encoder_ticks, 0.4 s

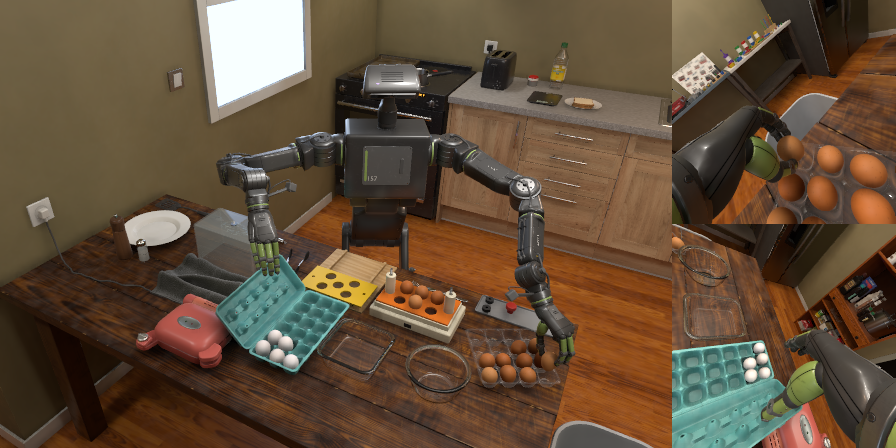R joints 77 69 -60 98 -98 72 -169, 523 -351 1055, 0 1 -100, 96 30 0, 96, tips 15 -12 123, 21 106 124, 4 106 125, -13 107 122, -28 104 102. L joints 83 41 -109 55 50 -40 83, 698 411 865, 22 -1 -98, -79 -59 -17, 35, tips 15 -22 124, 24 -72 125, 6 -72 126, -10 -41 57, -22 -41 52. Torso joints 420. Base. Camera 1745 -165 1910, -86 0 -52, -1 100 1
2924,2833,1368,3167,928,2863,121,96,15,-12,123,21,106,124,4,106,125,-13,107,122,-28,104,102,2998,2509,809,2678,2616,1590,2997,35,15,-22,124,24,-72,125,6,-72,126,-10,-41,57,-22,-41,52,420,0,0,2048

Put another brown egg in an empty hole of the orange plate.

2922,2833,1367,3167,927,2861,121,96,15,-12,123,21,106,124,4,106,125,-13,107,122,-28,104,102,3070,2612,798,2912,2585,1587,2932,20,16,-39,120,23,-64,123,6,-63,123,-10,-43,56,-21,-42,51,422,0,0,2048
